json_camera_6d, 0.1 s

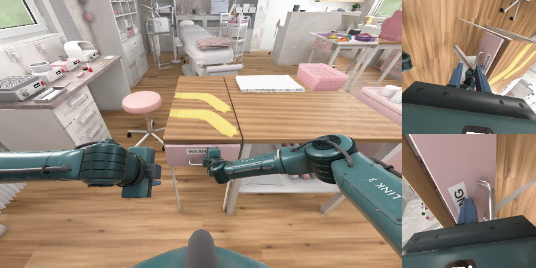R 36 98 743, -15 -14 98, 2 99 15, 0. L -127 120 459, 15 33 93, 0 -94 34, 28. Base. Head 0 40. Camera 1281, 0 -77 -64
{"right": {"position": [0.036, 0.098, 0.743], "rotation": [0.988, -0.041, 0.149, 0.019, 0.989, 0.149], "gripper": 0.000}, "left": {"position": [-0.127, 0.120, 0.459], "rotation": [-0.988, 0.053, 0.142, -0.002, -0.942, 0.336], "gripper": 0.028}, "base": [0.000, 0.000, 0.000], "head": [0.002, 0.700]}

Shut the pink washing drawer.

{"right": {"position": [0.038, 0.094, 0.749], "rotation": [0.989, -0.039, 0.143, 0.017, 0.989, 0.149], "gripper": 0.000}, "left": {"position": [-0.127, 0.120, 0.460], "rotation": [-0.988, 0.053, 0.142, -0.002, -0.942, 0.336], "gripper": 0.028}, "base": [0.000, 0.000, 0.000], "head": [0.001, 0.699]}
